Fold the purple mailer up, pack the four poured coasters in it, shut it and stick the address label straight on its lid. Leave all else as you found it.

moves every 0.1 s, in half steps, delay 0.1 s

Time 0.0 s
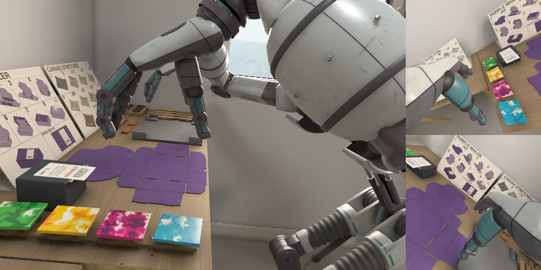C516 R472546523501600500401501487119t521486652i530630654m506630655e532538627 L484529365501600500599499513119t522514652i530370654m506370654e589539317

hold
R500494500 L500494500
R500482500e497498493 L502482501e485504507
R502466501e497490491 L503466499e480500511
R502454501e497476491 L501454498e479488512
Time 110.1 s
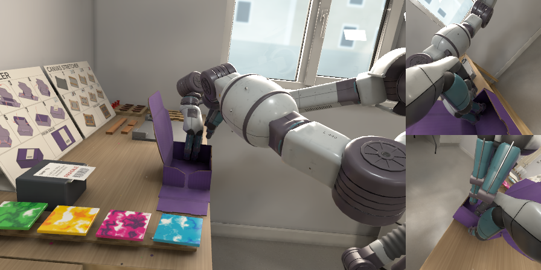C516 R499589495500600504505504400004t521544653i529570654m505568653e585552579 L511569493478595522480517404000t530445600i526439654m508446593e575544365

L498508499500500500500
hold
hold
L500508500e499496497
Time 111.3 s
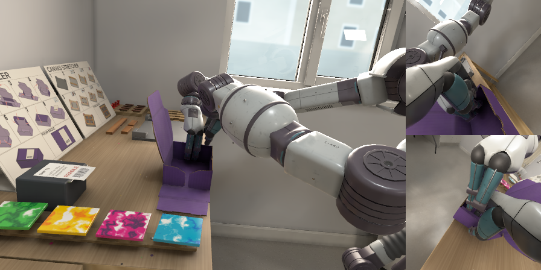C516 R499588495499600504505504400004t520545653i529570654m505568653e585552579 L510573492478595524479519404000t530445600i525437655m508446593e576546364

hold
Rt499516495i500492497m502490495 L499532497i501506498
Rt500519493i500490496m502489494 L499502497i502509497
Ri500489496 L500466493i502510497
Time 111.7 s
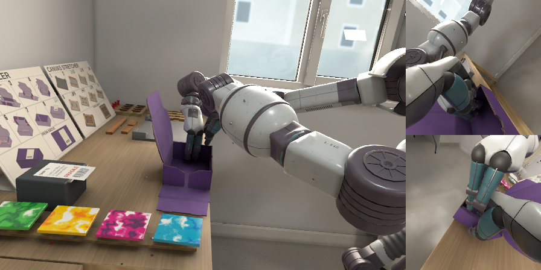C516 R499589495500600504505504400004t521545653i529570654m506568653e585552579 L511573491478595523479519404000t530445600i526439654m508446593e576546364

Rt500519493 L511436474i501505498e499460477
Ri500490496m500488494 L527426450i499498501e511458452
L535448425e529476433
L533472406i500499500e543492423
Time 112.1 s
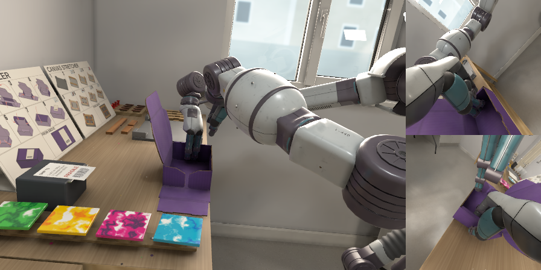C516 R499589496500600503505503400004t521545652i530570654m506568653e585552579 L514561484478595522479517404000t530446600i526441653m508446593e576540359

R498496499 L522486394503494495500e553496415
R500492500e499490504 L513496393505488489500e560500417
R506492499 L508500394509482484500i500499500e563504422
R512496501 L504500399512476482500e565504426
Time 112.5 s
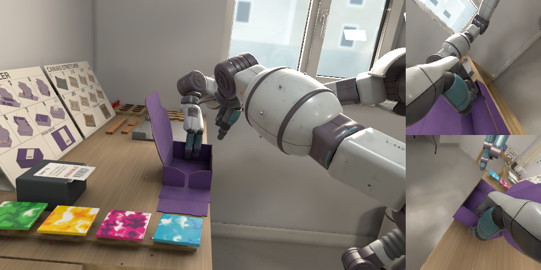C516 R499587495499600504505504400004t521545652i530570654m506568653e585550580 L519558459481595524489522403000t530446600i526441653m508446593e591539338

R522502500 L500502405514472480500e565504433
R526500501500498500500 L499500414514472480500e561502443
R530500502 L497502420514474480500e557498449
R532504500498498499500 L496504429511476481500
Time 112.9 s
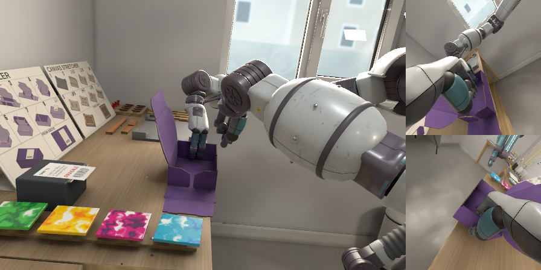C516 R504587495499600504506504400004t521545652i530570654m506568653e587551582 L519558443488595530509531405000t530446600i526441653m508446593e601540327

R530500499498498499500 L496500456508484488500
R529500500500496500500 L499502484503494495500
R518506502
R506510502
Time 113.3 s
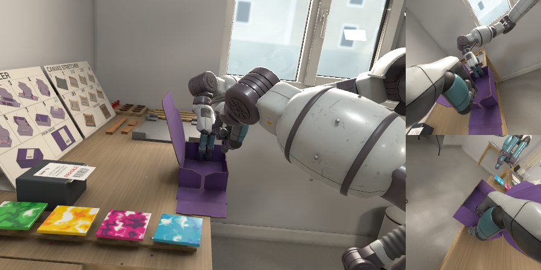C516 R510587495499600504508504400004t521545652i530570654m506568653e590553586 L519558435493594534521535409000t530446600i526441653m508446593e609540321

R500508500
hold
hold
hold
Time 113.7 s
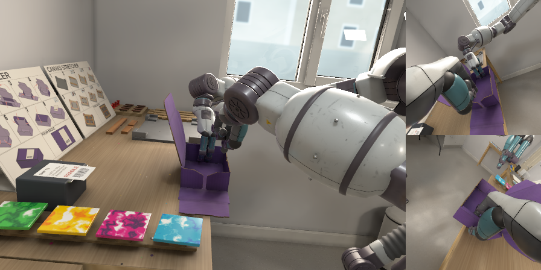C516 R510589495499600503508504400004t521545652i530570654m506568653e591553586 L519558435493594534521535408000t530446600i526441653m508446593e608539321

Lt500499500i499498501
Lt500498506i498488503m500500505
Lt497509535i498474505m499496524
Lt494539552i500449503m498471550
Lt493562541i504444498m498434552
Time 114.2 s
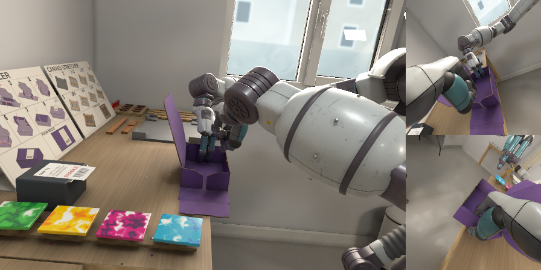C516 R510589495499600503508503400004t521545652i530570654m506568653e591553586 L519558435492594534521534408000t529445612i525430656m508446602e608539321

Lt495554516i505460496m499438532
Lt498531500i504476495m500458509
Lt499513498m500481500
hold
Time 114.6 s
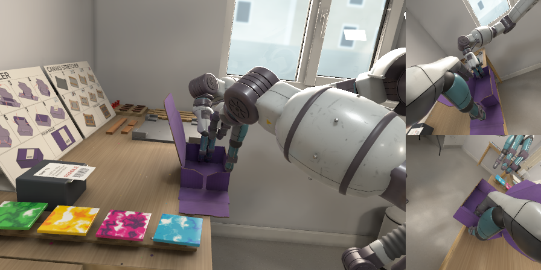C516 R510589495499600503508503400004t521545652i530570654m506568653e591553586 L519558435493594534521534408115t522511653i529375655m506376655e608539321

hold
R500498500t500514496i500493498m500491495 L538518480516506499500t500494501i500503501m500503500
Rt500504499i500498500m500497499 L576538457532514500500t500491501i500507501m500507500e590532450
R502494497t500499500i500501500m501500500 L592546444539516500500t500489501i500509501m500510500e606532444
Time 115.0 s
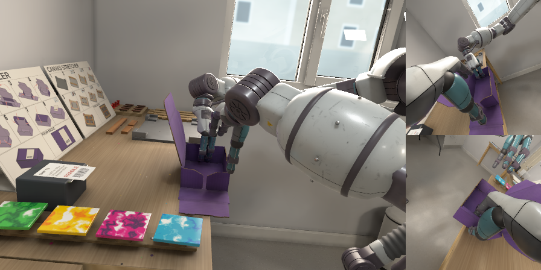C516 R510589496499600503508503400004t521545653i530570654m506568653e591553586 L522559434494593537519538409119t521512652i530371654m506371654e612541320

R502492497m501501500 L590542448540516498500t500489500i500509500m500510500e600534457
R501474503491502499500t500500499i500501499 L586548452539516496500t500489500i500509500m500510500e592538469
R499446509481506499500t500500499i500501500m500501500 L584548456538516494500t500489500i500510500m500510500
R502426508477512499500t500497500i500503500m500503500e516490526 L567536466529514496500t500490500i500510500m500511500
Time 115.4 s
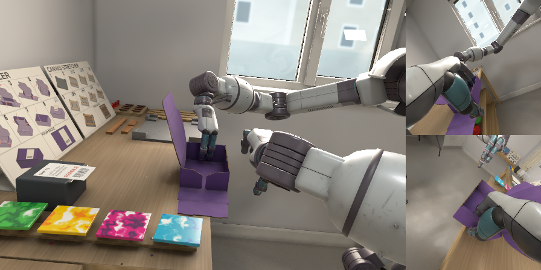C516 R510584495499600499507499400008t521543653i530572654m506570654e592553588 L543569423500576565509565424089t521495653i529386655m506385654e638550308

R507418505480520498500t500492500i500507500m499510499 L534516482516508499500t500489500i500510500m500511500
R515426503486532493500t500491500i500509500m499513500 Lt500490500i500510500m500511500
R523446501493544485500t500494501m500509501 Lt500490500i500511500m500510500
R532460500499550480500 Lt500491500i500511500m500510500
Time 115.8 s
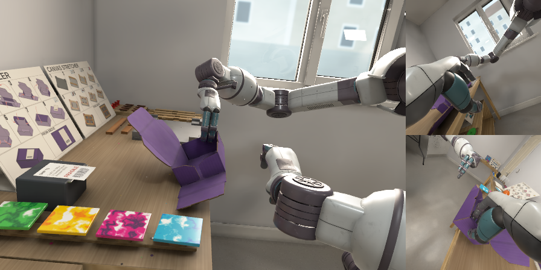C516 R512569496500599487492487401023t521536652i530579654m506579653e595551593 L550572420503569572506572431065t521484653i529397655m506398654e642551308

R537470499503550475500m500500501 Lt500492500i500511500m500511500
R540480498504548473500 Lt500491500i500510500m500511500
R539486496505548475500e515476527 Lt500491500i500510500m500511500
R538490497507548473500 L500500500t500490500m500511500
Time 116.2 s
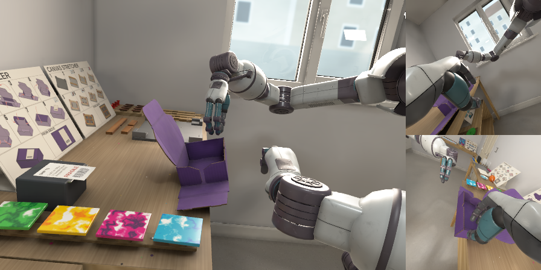C516 R520562496513598487455494411029t521533654i530582654m506583655e600547600 L550572420504569572506572431041t521473653i529412655m506412654e642551308

R538492497508546471500 Lt500492500i501507500m500505500
R538494497510546471500 Lt500496500i501506500m500504500
R539500496513546470500 Lt500501500i500502500m500501500
R531500497510534478500 Lt500495498i500505498m500503499
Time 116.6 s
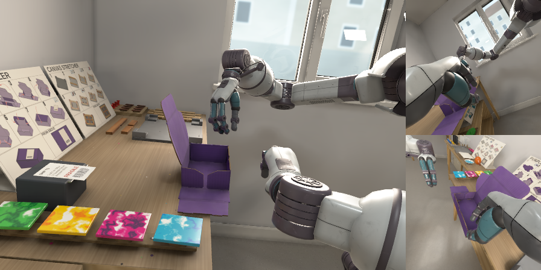C516 R530560495530594486425515436029t521533654i530582654m506582655e601542604 L550572420504569572506572431021t522463653i530422655m506422655e642552308

R514500500505516489500 Lt500498500i500501500m500501500
hold
hold
hold
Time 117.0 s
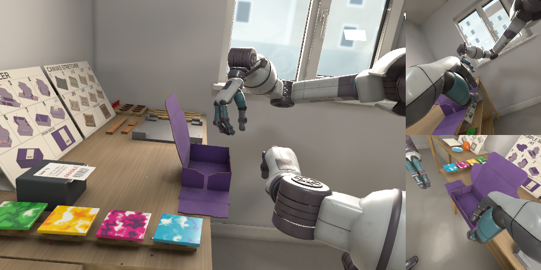C516 R533560495535592486419523446029t521533654i530582654m506582655e601541604 L550572420504569572506572431017t522461653i530423655m506423654e642552308

Rt502501500i500502501
Rt525507500i501515502m500510503
Rt553533487i503553495m500535506
Rt559556468i506574479m500573495
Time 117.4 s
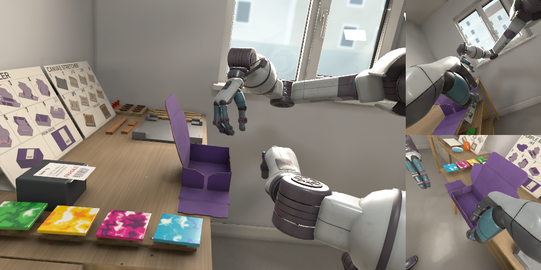C516 R533560495535592486419523446031t528535654i530587655m505585656e601541604 L550572420504569572506572431018t522461653i530423655m506423655e642551308

Rt536570451i506567469m501583476
Rt499564450i504536477m501565466
Rt489537469
Rt484517488i501509491m500512488
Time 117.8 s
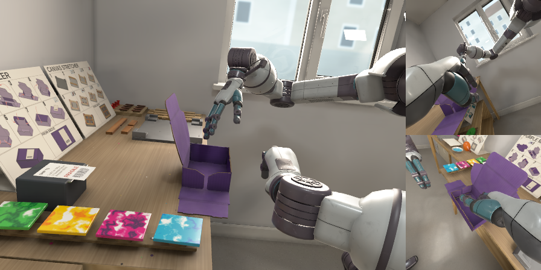C516 R533560495535592486419523446042t589610604i537668629m506677638e601541604 L550572420504569572506572431018t522461653i530423655m506423655e642551308

Rt491505498
R500508493500502500500 L500504500504498501500
R500536471500504500500 L502518501515494503500e522538510
R500566454500506500500t500501499 L502532501525490505500e536572522
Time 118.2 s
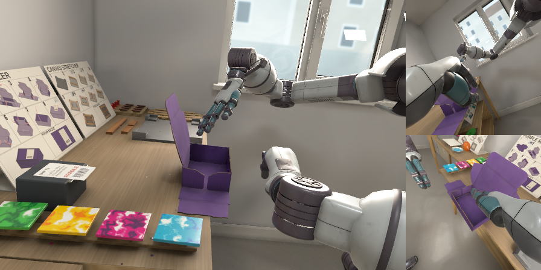C516 R533562494535592485418522447035t572627592i538677620m506689626e600542602 L550573420503567574506574433018t522461653i530423655m506423655e644555309

R498582453 L500540500532488507500e547590530
R499584463500504500500 L498542499530486509500e548598540
R500578476 L497544501529486508500e550604551
R501570488t501500500 L496546499529484508500e549610566
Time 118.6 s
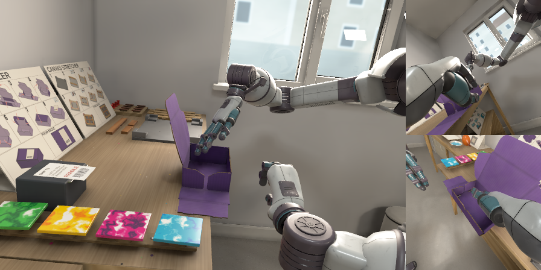C516 R533577485535592485417523449035t574628591i538677620m506689626e599549599 L549579421494552585507585448018t522461653i530423655m506423655e651569314

R499560497 L491552499529482508500e552610577
R503554502t498500500 L488560496526480508500e550608586
R509548508t496501501 L482568488520476506500e552604597
R512544511t493502501i500501499 L477570474515474506500e548598603
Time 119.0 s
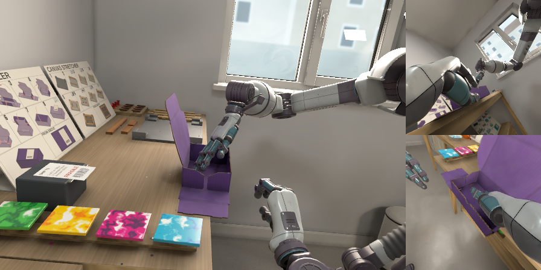C516 R533590484534593484417521449038t576627591i538677620m508692622e603555599 L547591420477531592507595470018t522461653i530423655m506423655e665598335

R508534506m496498503 L466566455509474504500e533584603
Rt501500500i500499500 L455562445504478501500e508568598
Rt503499500i500499500m494494509 L440550461503488499500e469544576
R499516502m493492510 L435536485501494498500
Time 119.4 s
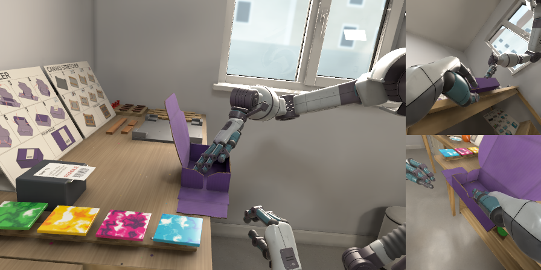C516 R535594485529594482416517449038t572628592i538677620m511697616e606556601 L539604410461524589509597478018t522461653i530423655m506423655e667612355

Rm492490512 L456516497
Rm491489514
Rm491489514 L497500501
Rm490488515
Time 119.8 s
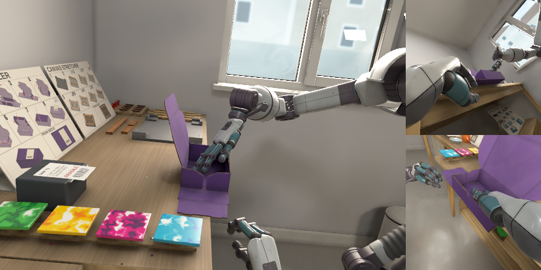C516 R534594485529594482416516449039t573628592i538677619m510697616e606557601 L532607409460524589510597478018t522461653i530423655m506423655e662613357

Rm490487516
Rm490486517
Rm490485518 L496504499
Rm490483519
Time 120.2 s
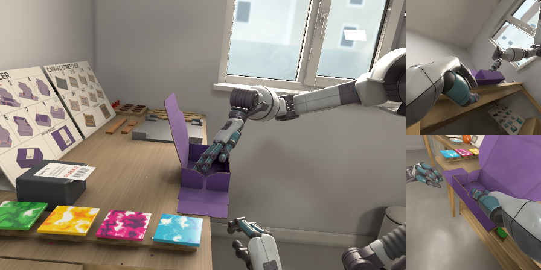C516 R534593485529594482416515448038t573628592i538677619m508696618e606556601 L532607409460524588510597478018t522461653i530423655m506423655e662613357

Rm490482520
Rm491481520 L496502502
Rm491481520
Rm491480520
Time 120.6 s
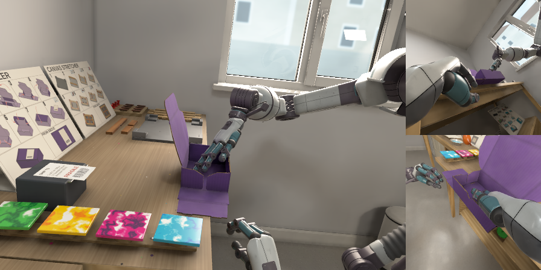C516 R534593484528594482416515448037t573628592i538677619m507694620e606556601 L531607409460524588510597478018t522461653i530423655m506423655e661613357

Rm490480520 L483500508502502501500
Rm490479520 L463500516502504501500
Rm491478521 L451498522502506501500
Rm491476522 L454492521500506500500
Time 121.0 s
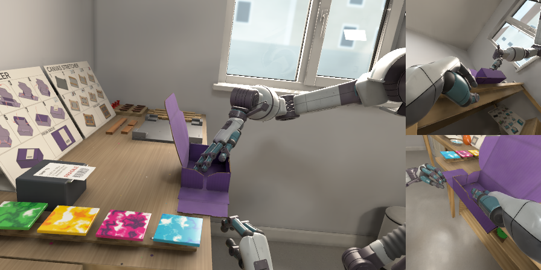C516 R534593484528594482416514448037t573628592i538677619m506693622e606556601 L526607411462523589509597479018t522461653i530423655m506423655e657613359

Rm492475522 L468474514498506499500e461486493
Rm492475522 L486454503494506498500e482480473
Rm492475522 L498440496491504496500m499499500e496476461
Rm492475521 L499434494489504495500e497472454
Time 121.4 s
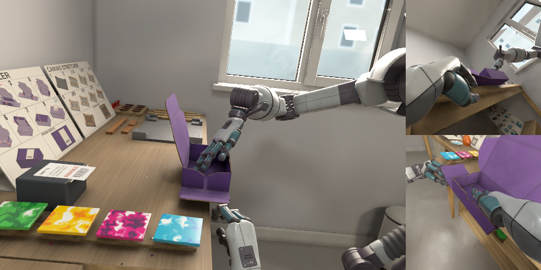C516 R534593484527594481416514448036t573628592i538677619m506690624e606556601 L521600413466525591509597476018t522461653i530423655m506423654e648610358

Rm492475521 L498426503485504494500e491462446
Rm492475522 L496420517478506492500e482452439
Rm492475522 L495420533476510493500e467444438
L490424542473512493500
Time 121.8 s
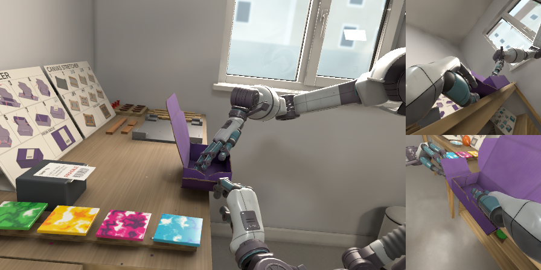C516 R534592484527595481416513448035t573628592i538677619m506689625e607556601 L521584415471539588512592463018t521461653i530423655m505423654e646602347

L476436549473512493500
L461448553474514492500
Rm493476521 L467468541482510495500m501499501
L483486517i500499500m501500500
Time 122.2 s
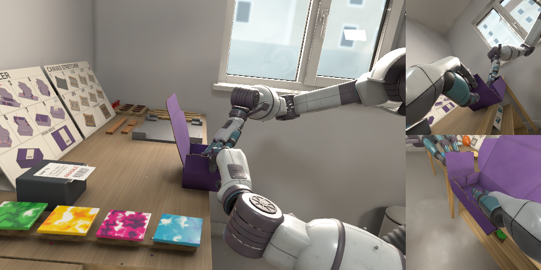C516 R534592484526595481416513448035t573628592i538677619m506689626e607556601 L517572425482556581512583445018t521461653i530424655m505422654e632589339

hold
hold
L497502501i500498500
hold
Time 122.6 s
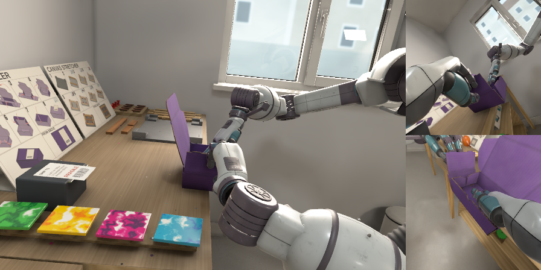C516 R534592484526595481416513448035t573628592i538677619m506689626e607556602 L516571426482558580512582444018t521461653i530424655m506423654e628587338

L496498517496504499500
L493490549485508497500
Rm493476520 L487490571481512496500e441466508
L482500572485516497500i499499500
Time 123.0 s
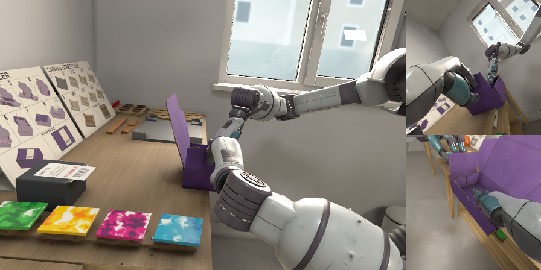C516 R534592484526595481415513448035t573628592i538677619m506689626e607556602 L515570433486563577510578438018t521461653i530423654m506423654e625585339

L476518556492518497500
L473534540498518499500
Rm493477520 L476536525500514500500i500497501
L485524514500508500500
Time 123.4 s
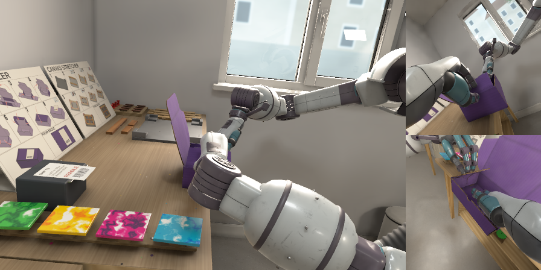C516 R534592484526595481415513448035t573628592i538677619m506689626e607556601 L511574443497566575503575434019t522462654i529422654m506423654e612582347

Rm494478519
Li501501500m499501500
Lt499500500
Rm495479519 L497516508
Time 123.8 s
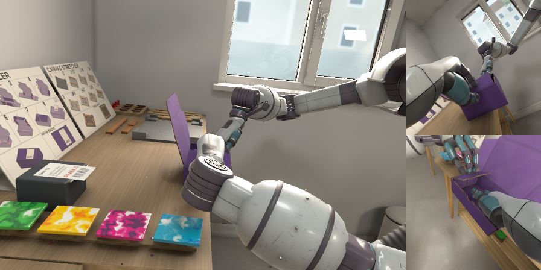C516 R534592485526595481415513449035t573628592i538677619m505689627e607556602 L511574443499566575501575434019t522462653i530422655m506422654e609582350

Rm495479518 L496528509t498499500i500501500
L498538511t498500500
Rm496479518 L498540511m500503500
Rm496480518 L497532508
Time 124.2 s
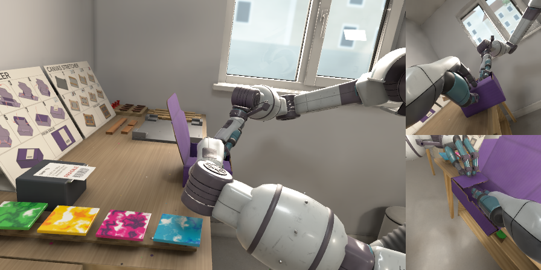C516 R534592485526595481415513449034t573628592i538677619m505688627e607556602 L511578444498567575501575433020t520461653i530421655m505420655e610584350

L497522508t501500500m501504499
Rm496481517 Li499503499m501505499
hold
Rm497481517 Lt502501500m500506498
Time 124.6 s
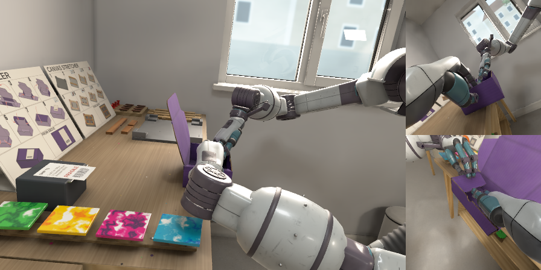C516 R534592485526595481415513449035t573628592i538677619m505689627e607556602 L511579444498566575501575434019t520461653i530421655m506421655e610584351

L497516508497500498500t502501501i500504499
L496516512484502499500e489478488
L497516515471502500500t502499500i500503499m500504499
L498518518464504499500t502496499i500504499
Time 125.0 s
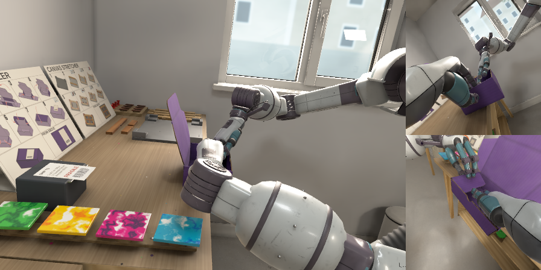C516 R534592485526595481415513449035t573628592i538677619m506689627e607556602 L511579444498574567500567426019t520462653i530423654m506422654e607579348

Rm497482516 L498520518462504498500m500502500
L499522516461504497500
L499524516462504498500
L499526516462504498500
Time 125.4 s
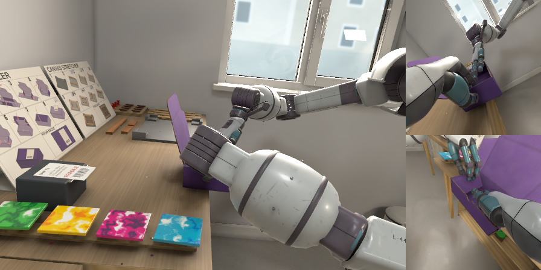C516 R534592485526595481415513449035t573628592i538677619m506689626e607556602 L511580445500588547498547412018t520461652i530423654m505422655e602572346

Rm496482516 L498524513462504498500t501496499
Rm496483516 L498522513463504501500t501494499e467458506
L499522512463502501500t501492498m500502499
L499520512463500501500
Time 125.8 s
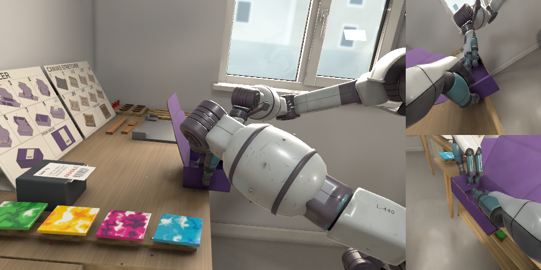C516 R534592485526595481415513449035t573628592i538677619m507689626e607556602 L511583446500598522495522402018t521462653i530424654m505423655e595563347

L498520511466500501500t501491498i500503499m500502499
L498516506478500500500t501490498i500504499
L498516503t501489498i500505499
Lt501487497m501502500
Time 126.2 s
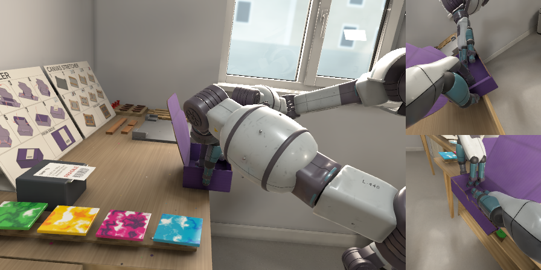C516 R534592485526595481415513449035t573628592i538677619m507690625e607556602 L511584447500600502495502400018t521462653i530424654m505424654e589556350

hold
L497516501t501485496i500506498m500503499
Rm495483517 L498510499506502499500i500507498
L498502496516500499500t501484495m500504499
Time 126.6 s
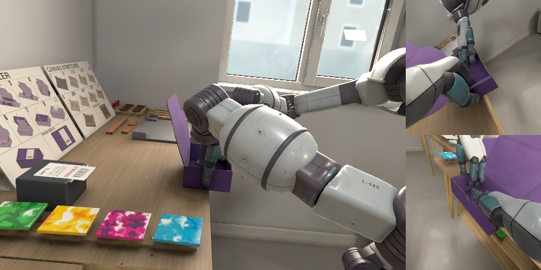C516 R534592485526595481415513449035t573628592i538677619m507690626e607556602 L511584447500600502495502400017t521462653i530424654m506424654e588556350

L497500493521500498500t501483495i500508498
Rm495484515 L498498492523500499500t501482494
Rm495483516 L497496493520500499500t501481494i499510497m500506498
L498496496517500500500t502481494i499511496
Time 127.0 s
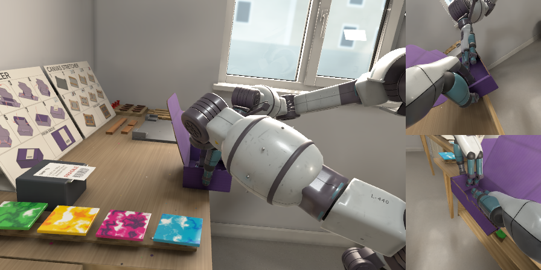C516 R534592485526595481415513449035t573628592i538677619m507689627e607556602 L511584446500599517495517402015t520460652i530424654m506423655e592560348

Rm495485514 L497494498513500499500t502480494i499512496m500507498
L497494498510500500500t502479493i500512496
Lt502478493i500513496m501507497
Rm494485514 L498496499503500499500t502476492m501507497
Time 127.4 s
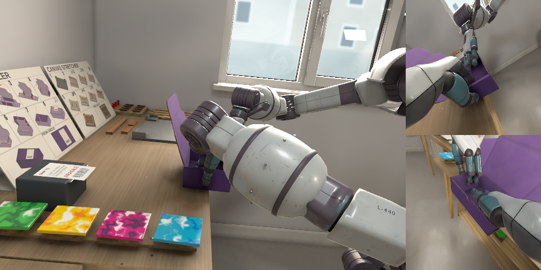C516 R534592485526595481415513449035t573628592i538677619m507689627e607556602 L511583445501597525495525403014t520460652i530425654m506425655e595563347

Lt502475492i500514495m501508497
L497496501
Rm494485513 Lt503474491i499515495
L498496499503500499500t503473490i499516494m500509496
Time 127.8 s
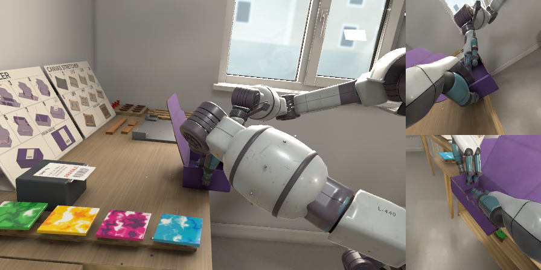C516 R534592485526595481415513449035t573628592i538677619m507689626e607556602 L511583445501597526496526403014t520459653i530426654m506425655e595563347

L498494499507500500500t503472489
Rm494484515
Rm494485514 L498496499503502499500t503470488i500517493
hold
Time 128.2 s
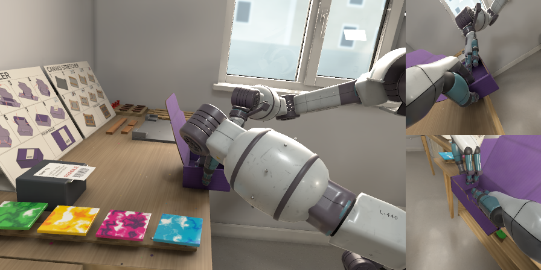C516 R534592485526595481415513449035t573628592i538677619m506689626e607556602 L511583445501596529495529404013t521459653i530426654m506425655e596564347

Rm494485515
hold
L498494499504500498500
L498494499510500500500e506502495
